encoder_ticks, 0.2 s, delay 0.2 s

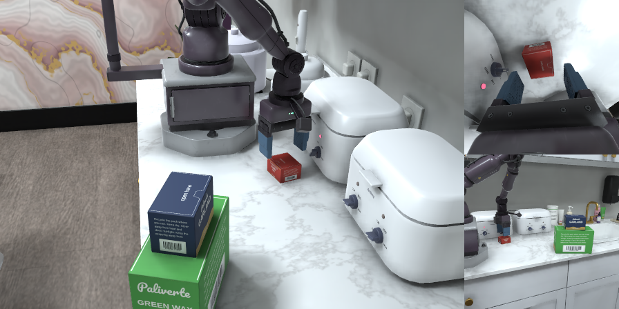R joints 21 55 55 139 91 -42 -88, 218 130 69, 0 0 -100, 24 -97 0, 72. Camera 1072 -139 535, -86 16 -48, 18 98 0
2288,2678,2670,3627,3089,1568,1042,72

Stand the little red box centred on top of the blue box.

2269,2703,2640,3619,3045,1574,1072,72
